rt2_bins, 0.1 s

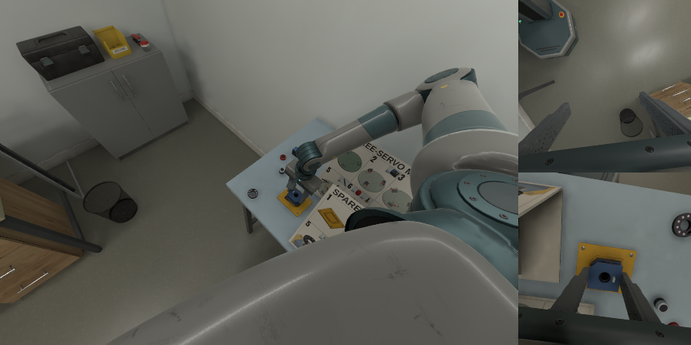R 375 -320 53, 0 0 -100, 96 29 0, 57. L 466 530 433, 0 0 -100, 0 100 0, 128. Base. Head -25 57. Camera 117 -29 781, 49 -23 -84, -43 -90 0

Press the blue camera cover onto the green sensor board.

0 128 128 125 128 128 128 162 128 128 128 128 128 128 0 128 128 128 128 128
